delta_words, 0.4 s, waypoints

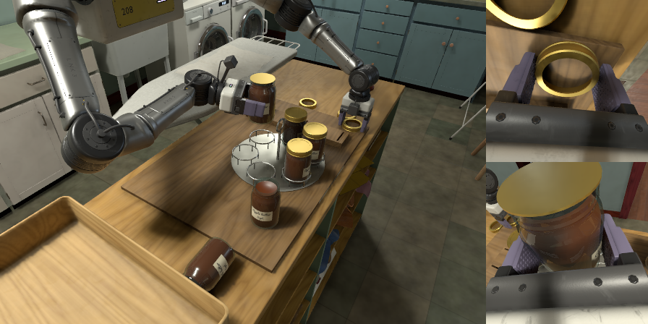R 49 426 789, 98 16 -15, -15 0 -99, 71. L 391 632 1012, 0 100 0, 83 0 -56, 69. Base. Camera 658, 0 62 78, 100 0 0

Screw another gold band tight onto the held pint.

R up 1 tipaway 0 close 13 L left 1 up 9 near 1 tipaway 0 close 13
